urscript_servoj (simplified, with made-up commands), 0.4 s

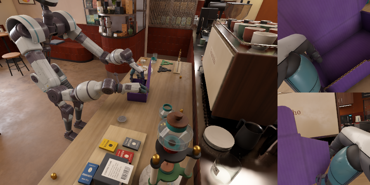R joints 52 13 -6 84 39 -38 22, 947 -178 129, 51 61 -61, 85 -29 43, 17, tips 21 32 153, 23 84 155, 9 54 93. L joints 61 20 -35 95 22 -79 36, 821 64 54, 2 -12 -99, -100 4 -3, 62, tips 21 -2 153, 21 -114 155, 8 -54 93. Torso joints 483. Base. Camera 1146 -990 693, -23 79 -57, 96 29 1
right: servoj([0.9069, 0.2346, -0.0982, 1.4707, 0.6757, -0.6657, 0.3761])
right: rq_move(220)
right: set_thumb([0.021, 0.032, 0.153])
right: set_index([0.023, 0.084, 0.155])
right: set_middle([0.009, 0.054, 0.093])
left: servoj([1.0612, 0.3431, -0.6039, 1.6497, 0.3855, -1.3805, 0.6220])
left: rq_move(123)
left: set_thumb([0.021, -0.002, 0.153])
left: set_index([0.021, -0.114, 0.155])
left: set_middle([0.008, -0.054, 0.093])
set_torso([0.483])
set_base([0.000, 0.000, 0.0000])

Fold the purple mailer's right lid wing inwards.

right: servoj([0.8049, 0.2095, -0.0934, 1.6378, 0.5730, -0.7119, 0.4638])
right: set_thumb([0.022, 0.033, 0.153])
right: set_middle([0.008, 0.054, 0.093])
left: servoj([1.0601, 0.3337, -0.6041, 1.6054, 0.4207, -1.3874, 0.6093])
left: rq_move(124)
left: set_thumb([0.022, -0.002, 0.153])
left: set_index([0.020, -0.113, 0.155])
left: set_middle([0.009, -0.053, 0.091])
set_torso([0.482])
set_base([0.000, 0.000, -0.0002])
